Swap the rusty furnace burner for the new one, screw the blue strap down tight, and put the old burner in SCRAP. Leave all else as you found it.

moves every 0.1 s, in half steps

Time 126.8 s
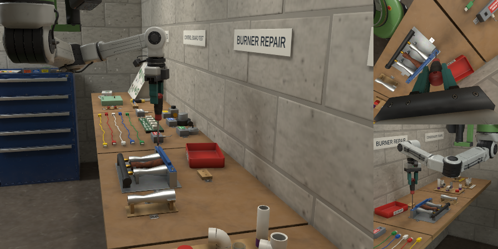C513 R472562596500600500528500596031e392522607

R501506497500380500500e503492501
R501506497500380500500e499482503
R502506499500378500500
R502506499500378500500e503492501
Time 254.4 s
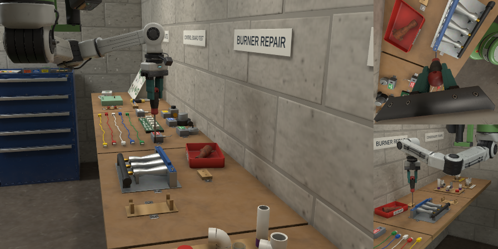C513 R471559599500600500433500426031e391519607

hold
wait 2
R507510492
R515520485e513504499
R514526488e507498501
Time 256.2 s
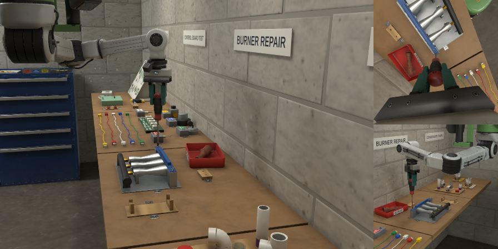C513 R474564597500600500401500516031e393518607

R498506501500622500500
R499506498502624499500
R499506498502624499500
R500506500503622501500
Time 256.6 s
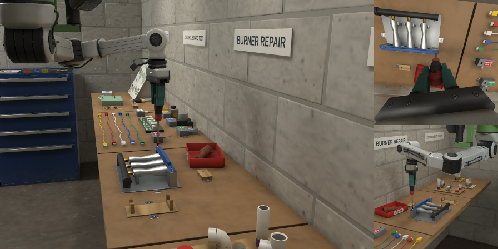C513 R473564597500600500451500587031e392518607

R498506501501622502500e497510499
R498506501502624499500
R498506501502624499500
R498506501503622501500
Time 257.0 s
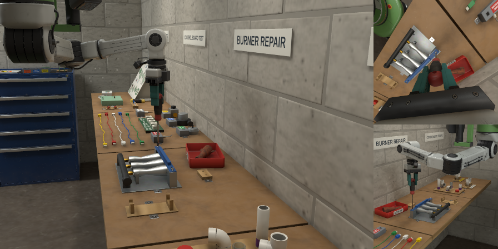C513 R473564596500600500547500588031e392518607

R498506501503622501500
R498506501502622499500
R499506503502622499500e497506499
R499506503503624501500
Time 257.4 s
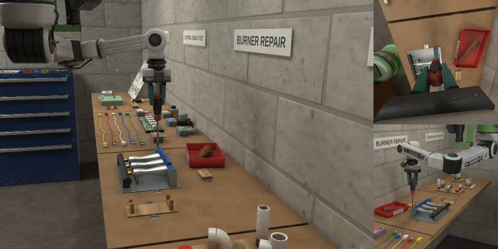C513 R473564597500600500595500531031e392518607

R501506502503624501500
R499506503502622499500
R499506503502622499500e499510498
R499506503502614499500
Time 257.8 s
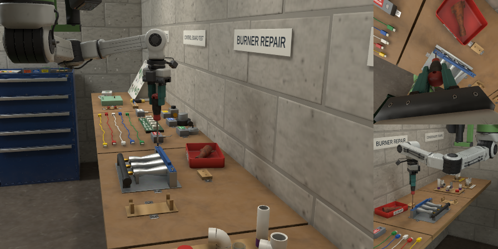C513 R473564597500600500578500437031e392518607

R501506502502574499500
hold
R501506502500506500500
hold
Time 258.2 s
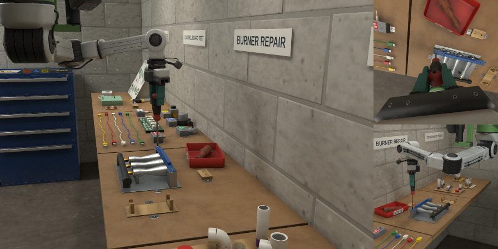C513 R473564597500600500562500421031e392518607

hold
R500500500
R500496500502492499500e497508499
R499494498502450499500
R499496498502406499500
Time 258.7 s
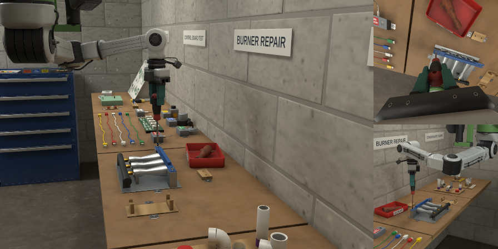C513 R473564597500600500567500425031e392520607

R502498499500384500500
R502500499500380500500
R502500499500382500500e500502500
R499500498500384500500e498494501
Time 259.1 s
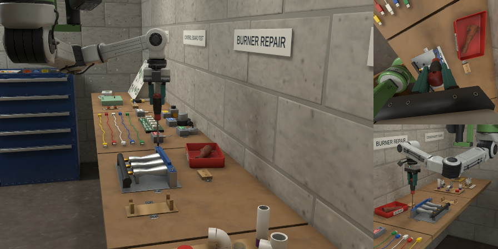C513 R473564597500600500600500510031e393523607

R500498500502384499500e497478504
R500498500502384499500e497478504
R501498502500382500500
R500500500500380500500e504510498
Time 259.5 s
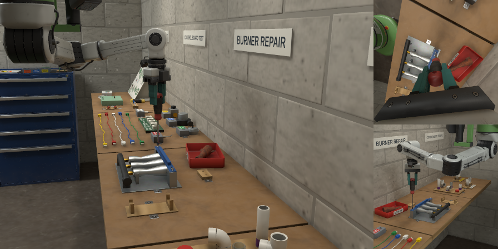C513 R473563597500600500567500575031e393520607

R502500499500380500500e496490502
R503500501502380499500e497478504
R501498502500378500500
R501500502500378500500
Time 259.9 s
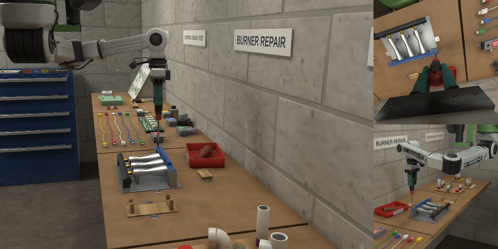C513 R473564597500600500485500599031e393519607

R500500500502378499500e499514498
R498500501502380499500e496486502
R499498503500380500500e495480503
R499498503500378500500
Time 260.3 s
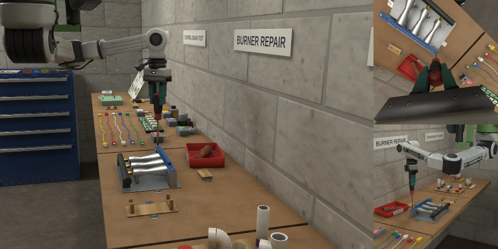C513 R473564597500600500414500551031e393519607

R500500500502378499500e497510499
R499500498502378499500
R498498501500378500500e497510499
R498500501499382498500
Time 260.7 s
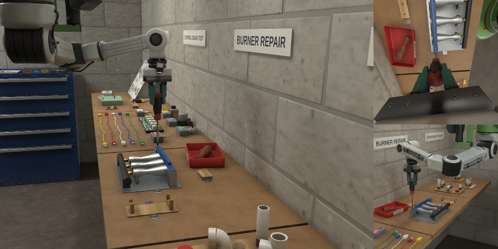C513 R473564597500600501411500454031e393521607

R498502501499420498500e497504499
R499508498e498490501
R500506500503532501500e496470505
R502508499503584501500
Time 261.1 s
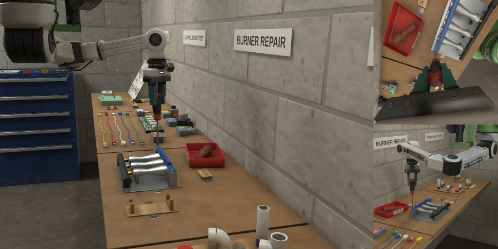C513 R473564597500600500430500428031e392519607

R500506500501612502500
R500506500501620502500
R500506500500622500500
R500506500501622502500
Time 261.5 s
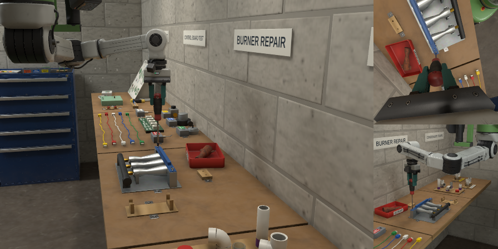C513 R473564597500600500400500499031e392518607

R500506500503622501500
R500506500503622501500
R500506500503620501500e504512498
R500506500503620501500
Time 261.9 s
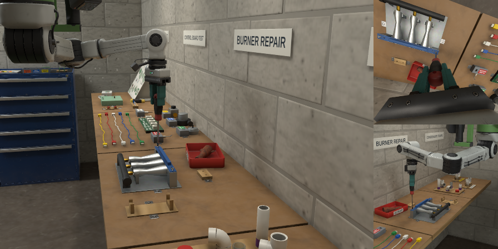C513 R473564597500600500444500583031e393518607

R500506500503622501500
R498506501502624499500
R498506501502624499500
R498506501503620501500
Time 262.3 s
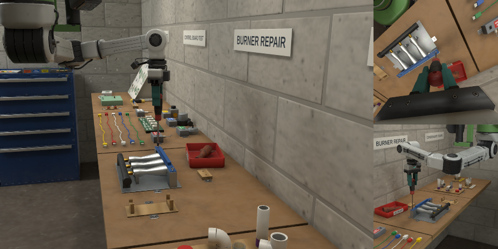C513 R473564597500600500526500597031e392518607

R500506500503586501500e502508499
hold
R500506500502514499500
hold
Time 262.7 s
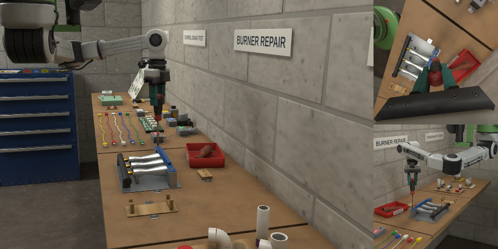C513 R473564596500600500558500582031e392519607

hold
R500506500502532499500
R500506500502560499500
R500506500503572501500
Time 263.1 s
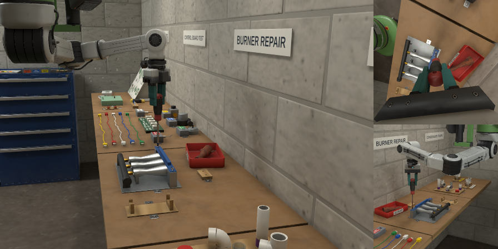C513 R473564596500600500568500574031e392519607

R500506500503568501500
R500506500502546499500
R498506501502524499500
hold
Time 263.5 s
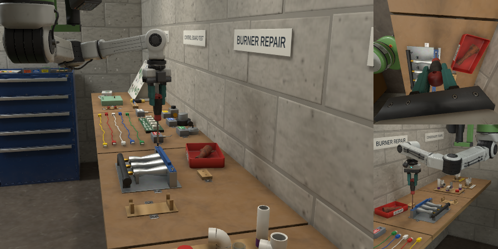C513 R473564596500600500589500546031e392519607

hold
R500506500502492499500e500496500
R500504500502478499500
R501504502500480500500
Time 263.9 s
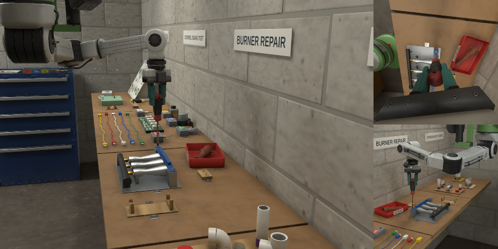C513 R473564596500600500585500552031e392518607

hold
hold
hold
R500488500e502508499
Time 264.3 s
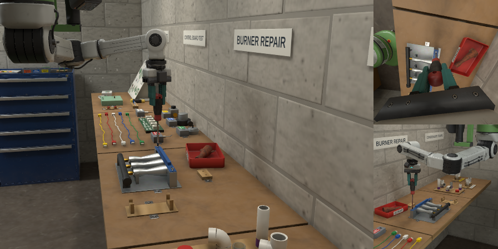C513 R473564596500600500583500555031e392518607

R501474497502500499500
R501464490502492499500
R504466482500478500500e518498499
R509476466500458500500
